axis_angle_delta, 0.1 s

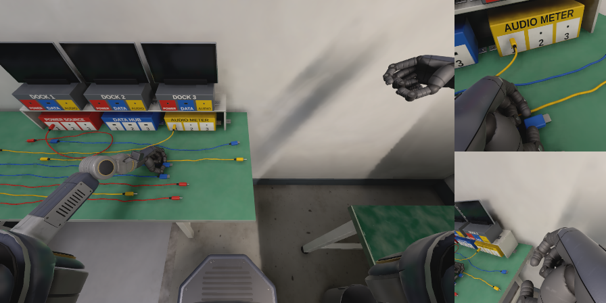R 480 -384 1142, -16 81 -56, 98 20 0, 11, tips 17 29 107, 18 66 108, 6 43 74, -10 40 66, -22 39 60. L 481 239 801, 0 -50 -87, -100 0 0, 6, tips 18 -32 107, 18 -63 108, 6 -43 74, -10 -41 66, -21 -39 60. Base. Head 0 54. Camera 106 -1 1410, 59 0 -81, 0 -100 0

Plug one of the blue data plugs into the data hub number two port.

right position: 0.0 0.0 0.0; gripper: 1.2; thumb: 0.0 0.0 0.0; index: 0.0 -0.1 0.0; middle: 0.0 0.0 0.0; ring: 0.0 0.0 0.0; little: 0.0 0.0 0.0
left position: 0.0 0.0 -0.1; rotation: -0.13 -0.99 0.11 0.1; gripper: 0.4; thumb: 0.0 0.1 0.0; index: 0.0 0.5 0.0; middle: 0.0 0.0 0.0; ring: 0.0 0.0 0.0; little: 0.0 0.0 0.0
base: 0.0 0.0 0.0
head: -0.2 -0.1
